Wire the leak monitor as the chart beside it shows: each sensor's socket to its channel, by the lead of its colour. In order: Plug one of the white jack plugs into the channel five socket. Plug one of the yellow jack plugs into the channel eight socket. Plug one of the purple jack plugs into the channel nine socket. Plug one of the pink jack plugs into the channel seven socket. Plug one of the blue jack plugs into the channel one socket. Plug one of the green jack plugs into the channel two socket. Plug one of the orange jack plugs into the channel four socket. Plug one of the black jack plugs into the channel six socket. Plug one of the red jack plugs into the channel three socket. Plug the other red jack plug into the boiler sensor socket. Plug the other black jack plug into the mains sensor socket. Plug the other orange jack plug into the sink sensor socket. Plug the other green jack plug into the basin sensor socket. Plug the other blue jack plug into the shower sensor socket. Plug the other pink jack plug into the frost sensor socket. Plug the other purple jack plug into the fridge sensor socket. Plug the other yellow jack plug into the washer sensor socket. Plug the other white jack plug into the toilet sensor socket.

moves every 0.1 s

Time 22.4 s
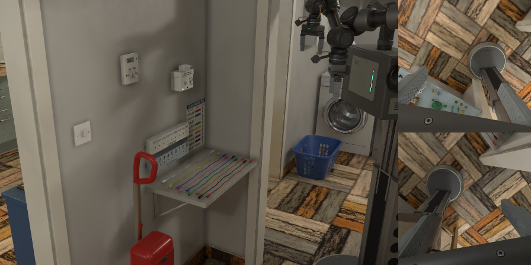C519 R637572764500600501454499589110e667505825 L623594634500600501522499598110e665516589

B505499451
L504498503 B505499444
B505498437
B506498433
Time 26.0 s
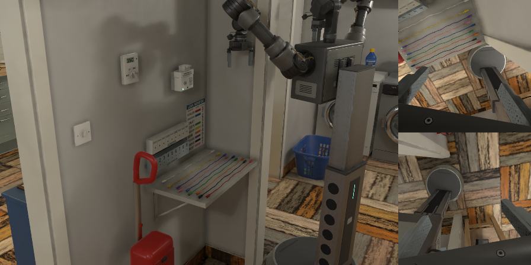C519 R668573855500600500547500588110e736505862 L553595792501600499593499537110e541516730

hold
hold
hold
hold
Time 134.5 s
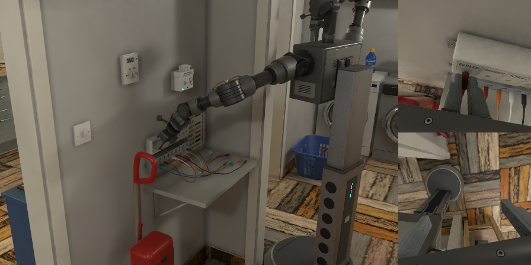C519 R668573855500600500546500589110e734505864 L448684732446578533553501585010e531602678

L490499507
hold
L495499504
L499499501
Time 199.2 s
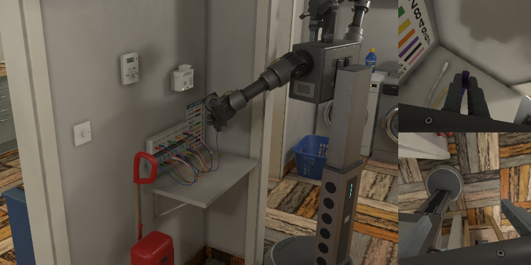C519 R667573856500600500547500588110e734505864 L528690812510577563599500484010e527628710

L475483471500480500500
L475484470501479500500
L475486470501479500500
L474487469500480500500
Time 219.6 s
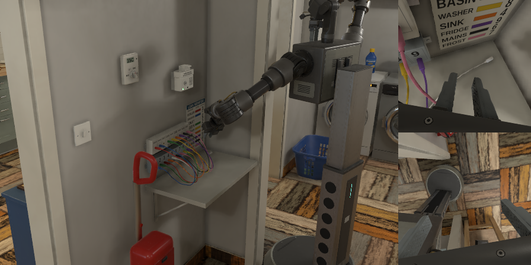C519 R667573855500600500547500588110e734505864 L512694795472576558590500543024e532626693

L513535544500517500500
L510537543500516500500
L508538542500516500500
L508539541500516500500
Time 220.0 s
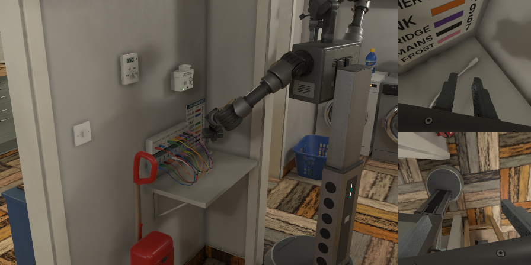C519 R667573855500600500547500588110e734505864 L517709813487576563598500520024e534639709

L507540540500516500500
L506538534500515500500
L504534525500512500500
L501524513500508500500
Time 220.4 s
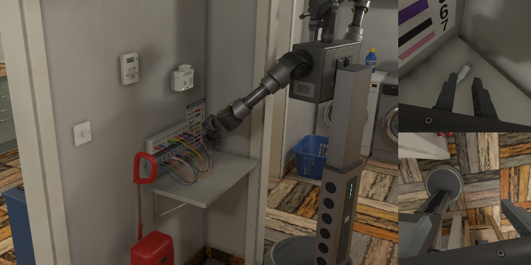C519 R667573856500600500547500588110e734505864 L520726828501576565600500498024e537646727

L501512505
L500502500
hold
hold
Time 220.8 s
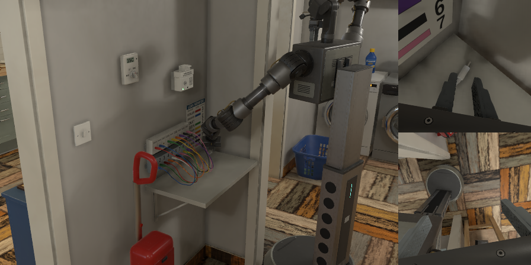C519 R667573855500600500547500588110e734505864 L520727828502576565600500496024e537647731

L499507506499500500500
L498514511
L498516513
L499513511
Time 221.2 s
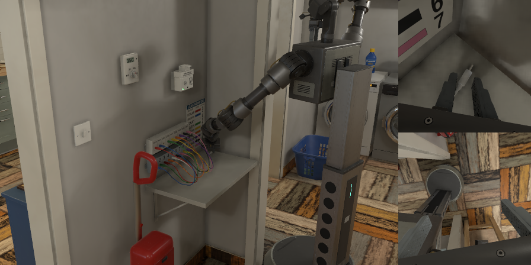C519 R667573856500600500547500588110e734505864 L519732832502577564600500496024e539648737

L500509507
L500505503
hold
hold
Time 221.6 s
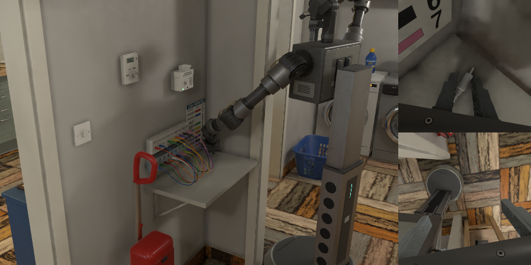C519 R667573855500600500547500588110e734505864 L519734833502577564600500496024e540649740

hold
L500500500500500500475
hold
hold
hold
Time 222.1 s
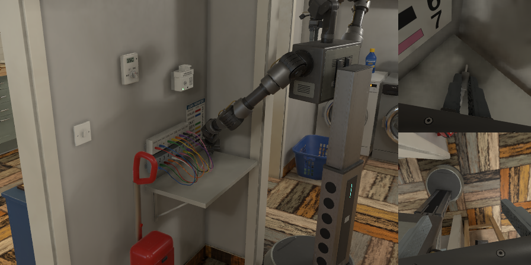C519 R667573855500600500547500588110e734505864 L519734833502577564600500496011e540649740

hold
hold
hold
hold
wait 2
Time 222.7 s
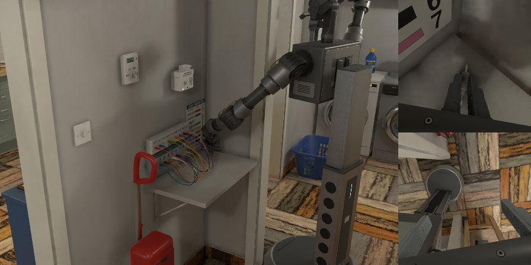C519 R667573855500600500547500588110e734505864 L519734833502577564600500496010e540649740

L500486497500498500500
L501471492500496500500
L502457485500493500500e487487461
L503451479500490500500e488484457
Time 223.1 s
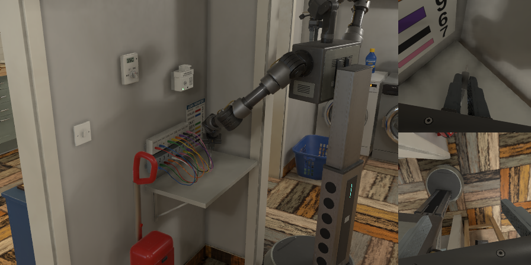C519 R667573856500600500547500588110e734505864 L519721829497577564600501504010e537646731

L503449476500489499500e490482457
L502449475501488499500e491481461
L500452471500488500500
L496455466500487500500
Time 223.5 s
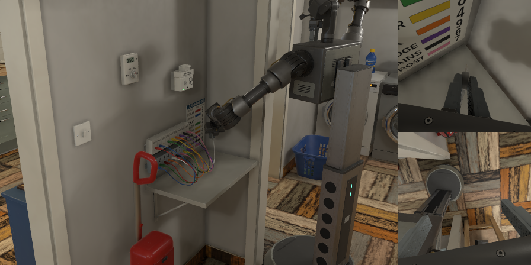C519 R667573855500600500547500588110e734505864 L520701818486577562598500521010e533639714

L492461459500487500500
L487467455501487500500
L484474450500487500500
L481479449500488499500
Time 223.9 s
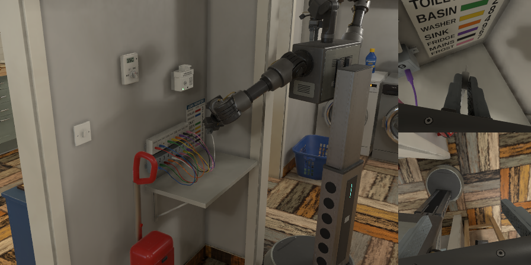C519 R667573855500600500547500588110e734505864 L514688799475577559592500538010e531627697

L479483448500488499500
L478484449500488500500
L476486448500488500500
L473488449500488500500
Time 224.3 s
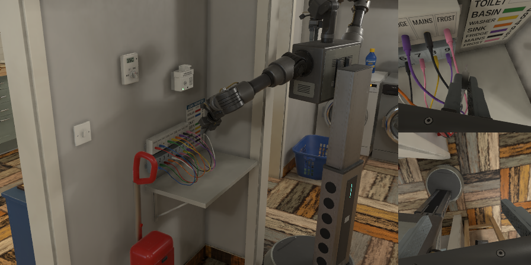C519 R667573855500600500547500588110e734505864 L504682779466577554585500553010e531611682

L470491449500487500500
L467493451500487500500
L465496453500488500500
L463498453499488501500
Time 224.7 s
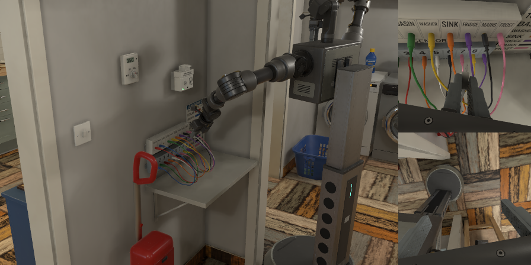C519 R667573855500600500547500588110e734505864 L490680759458577548574499567010e532594674

L462500454499488501500
L461501456500487500500
L457504465500487500500
L455509475500486500500
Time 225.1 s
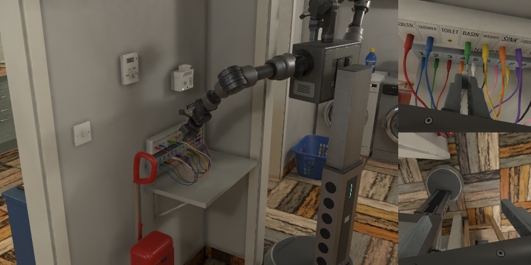C519 R667573855500600500547500588110e734505864 L473681744450577540561500579010e533587673

L460513491500488500500
L469514503500491500500
L483509507
L495503504499498501500
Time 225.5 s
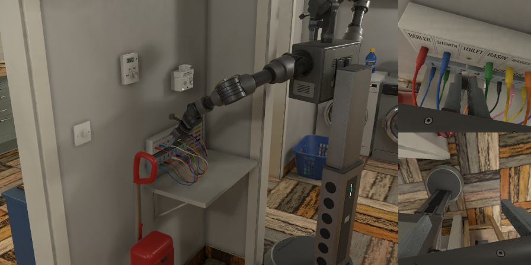C519 R666573855500600500547500588110e734505864 L463685744446577534553499585010e532599676

hold
L502499500
hold
hold
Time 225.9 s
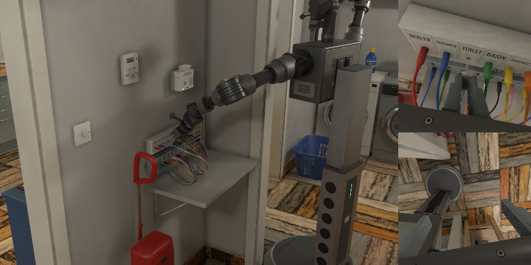C519 R667573855500600500547500588110e734505864 L463685744445577533552500585010e532599676

L497500501
L494500503
L493499504
L493499505
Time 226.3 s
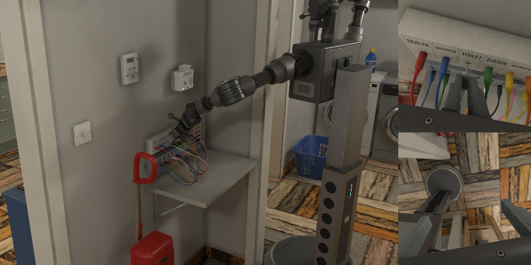C519 R667573855500600500547500588110e734505864 L461685745445577533552500585010e532601677

L491499506
L490500506
L489500507500500500500
L488500507
